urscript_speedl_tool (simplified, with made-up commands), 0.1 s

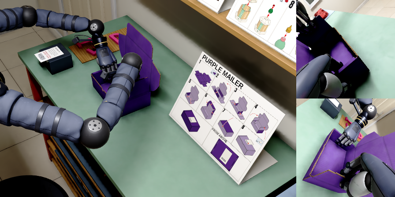R -80 1045 1243, 16 99 6, -34 0 94, 0, tips 14 36 123, 25 46 122, 5 51 124, -13 54 123, -27 56 111. L -198 1152 1435, 3 100 -4, -41 5 91, 3, tips 15 -39 123, 21 -57 125, 4 -57 124, -12 -55 120, -28 -54 109. Base. Camera 1182, 0 67 75, 100 1 0

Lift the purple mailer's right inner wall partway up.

right: speedl(in_tool([-0.001, -0.027, 0.003, -0.22, 0.05, -0.01]), a=5)
right: rq_move(255)
right: set_thumb([-0.022, -0.102, 0.076])
right: set_index([0.013, 0.026, 0.021])
right: set_middle([-0.001, 0.020, 0.016])
right: set_ring([0.001, 0.023, 0.011])
right: set_little([0.002, 0.023, 0.006])
left: speedl(in_tool([0.000, 0.000, 0.000, 0.00, 0.00, 0.00]), a=5)
left: rq_move(255)
left: set_thumb([0.000, 0.000, 0.000])
left: set_index([0.000, 0.000, 0.000])
left: set_middle([0.000, 0.000, 0.000])
left: set_ring([0.000, 0.000, 0.000])
left: set_little([0.000, 0.000, 0.000])
set_base([0.000, 0.000, 0.00])
